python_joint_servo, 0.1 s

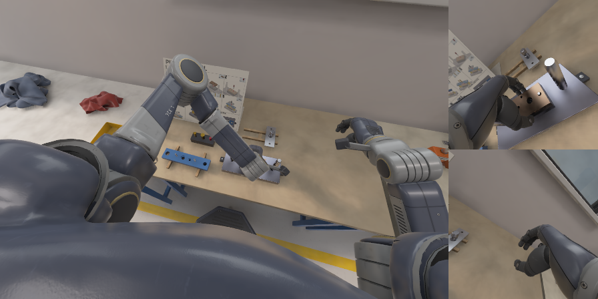R joints 92 52 -87 125 31 -62 30, 471 -308 253, 34 -2 -94, 94 -5 34, 30, tips 15 24 125, 24 69 125, 7 70 125, -10 40 66, -22 39 59. L joints -7 83 -128 96 40 -72 127, 390 -48 63, 0 1 -100, -100 1 0, 54, tips 15 -13 125, 24 -82 125, 6 -82 126, -10 -43 56, -22 -41 51. Torso joints 711. Base. Head 14 62. Camera 95 14 693, 45 12 -88, 24 -97 0
right.servo_j([1.602, 0.906, -1.521, 2.179, 0.542, -1.086, 0.529])
right.gripper.move(0.030)
right.move_thumb(0.015, 0.024, 0.125)
right.move_index(0.024, 0.069, 0.125)
right.move_middle(0.007, 0.070, 0.125)
right.move_ring(-0.010, 0.040, 0.066)
right.move_little(-0.022, 0.039, 0.059)
left.servo_j([-0.120, 1.444, -2.238, 1.683, 0.692, -1.256, 2.219])
left.gripper.move(0.054)
left.move_thumb(0.015, -0.013, 0.125)
left.move_index(0.024, -0.082, 0.125)
left.move_middle(0.006, -0.082, 0.126)
left.move_ring(-0.010, -0.043, 0.056)
left.move_little(-0.022, -0.041, 0.051)
torso.move(0.711)
base.move(0.000, 0.000, 0.000)
head.move(0.247, 1.082)

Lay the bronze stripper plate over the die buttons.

right.servo_j([1.600, 0.907, -1.519, 2.179, 0.543, -1.087, 0.529])
right.move_thumb(0.014, 0.024, 0.125)
right.move_ring(-0.010, 0.040, 0.065)
right.move_little(-0.021, 0.039, 0.059)
left.servo_j([-0.120, 1.444, -2.238, 1.682, 0.693, -1.254, 2.217])
left.gripper.move(0.059)
left.move_thumb(0.015, -0.010, 0.125)
left.move_index(0.024, -0.086, 0.125)
left.move_middle(0.006, -0.086, 0.126)
left.move_ring(-0.010, -0.044, 0.055)
left.move_little(-0.021, -0.041, 0.051)
head.move(0.247, 1.080)
